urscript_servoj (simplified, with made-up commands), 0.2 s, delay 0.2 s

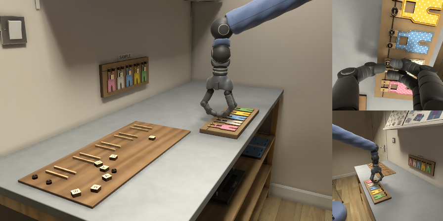R joints 95 60 -121 90 -64 2 -68, 733 -566 38, -1 0 -100, -99 -13 1, 4, tips 0 -15 160, 15 14 161, -15 9 159. Torso joints 773. Base. Camera 283 590 418, 50 -82 -28, -85 -52 1
servoj([1.6624, 1.0525, -2.1064, 1.5761, -1.1244, 0.0397, -1.1816])
rq_move(249)
set_thumb([0.000, -0.015, 0.160])
set_index([0.015, 0.014, 0.161])
set_middle([-0.015, 0.009, 0.159])
set_torso([0.773])
set_base([0.000, 0.000, 0.0000])

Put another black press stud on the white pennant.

servoj([1.6513, 1.0496, -2.1066, 1.5684, -1.1140, 0.0362, -1.1855])
rq_move(255)
set_thumb([0.000, -0.012, 0.158])
set_index([0.015, 0.009, 0.159])
set_base([0.000, 0.000, 0.0002])
